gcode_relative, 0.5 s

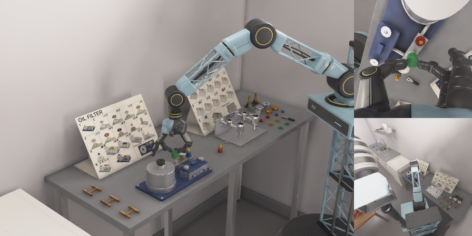R 871 -95 107, 0 0 -100, 87 -49 0, 22, tips 0 -25 158, 30 95 176, 0 20 160, -30 95 176. Base. Camera 1492 1868 1209, -28 -87 -41, -95 30 1

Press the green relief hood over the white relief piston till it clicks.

G91 G1 X-1.0 Y1.4 Z-22.4 A0.6 B0.4 C0.0 S7.4
M100 (thumb) 0.0 7.2 -4.0
M100 (middle) 0.0 -9.1 -5.8
